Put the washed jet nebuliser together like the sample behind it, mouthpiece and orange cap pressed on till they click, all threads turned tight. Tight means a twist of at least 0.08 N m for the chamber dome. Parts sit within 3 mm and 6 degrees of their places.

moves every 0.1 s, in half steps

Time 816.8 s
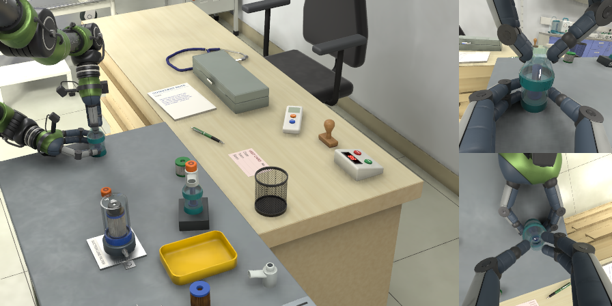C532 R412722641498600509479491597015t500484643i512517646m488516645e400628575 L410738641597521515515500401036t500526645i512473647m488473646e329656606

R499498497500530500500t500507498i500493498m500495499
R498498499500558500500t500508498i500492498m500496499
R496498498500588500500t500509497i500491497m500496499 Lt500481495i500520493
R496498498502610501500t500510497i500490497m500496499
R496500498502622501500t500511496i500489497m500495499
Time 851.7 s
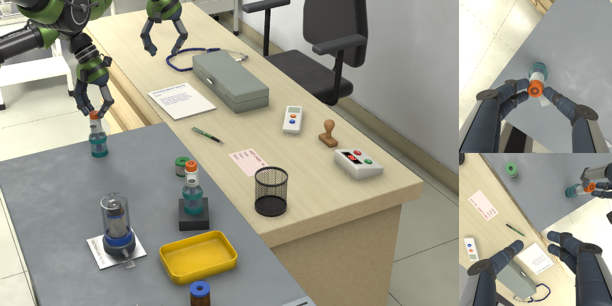C532 R459676663493600499400493502037t500472645i512527647m488527646e417616582 L412710642491600501589508455021t500521645i512482646m488482646e330656600

L461406478t500514500i500485500m500484500
L444400469t500522500i500476500m500476500
L431406461t500519500i500480500m500480500
L431416461
L444436469
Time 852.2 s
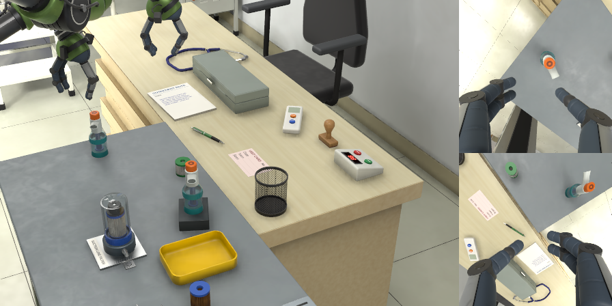C532 R459676663493600499400493502037t500472645i512527647m488527646e417616582 L402690636492600501589508455065t500542645i512460647m488460647e323656595

L460454477
L477474487
Li500499500
hold
hold
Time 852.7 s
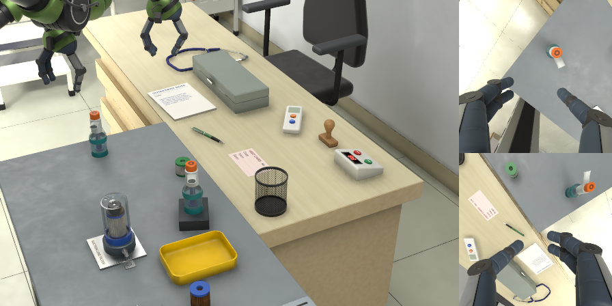C532 R459676663493600499400493502037t500472645i512527647m488527646e417616582 L397685634491600501589508455069t500544645i512458647m488458647e320656593

hold
L499498497
hold
L499498497
hold
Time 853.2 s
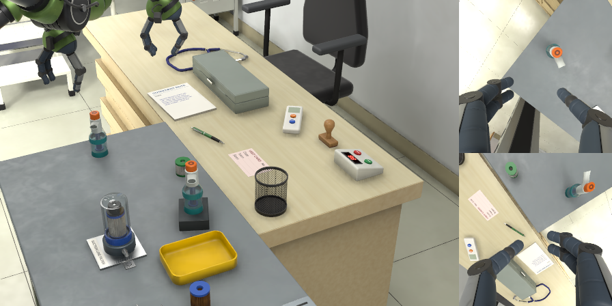C532 R459676663493600499400493502037t500472645i512527647m488527646e417616582 L397685634491600501589508455069t500544645i512457647m488458647e320656593

hold
